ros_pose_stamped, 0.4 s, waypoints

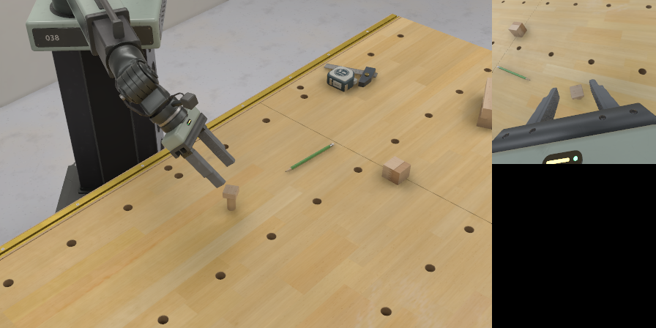R 679 392 105, 19 64 -75, 96 -28 0, 62. Camera 1838 432 1058, -78 1 -63, 2 100 -1
pose: {position: {x: 0.6790, y: 0.3924, z: 0.1045}, orientation: {x: -0.749, y: -0.559, z: -0.286, w: 0.212}}
gripper: {position: 0.0619}

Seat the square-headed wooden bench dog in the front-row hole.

pose: {position: {x: 0.6790, y: 0.3924, z: 0.0876}, orientation: {x: -0.747, y: -0.558, z: -0.290, w: 0.215}}
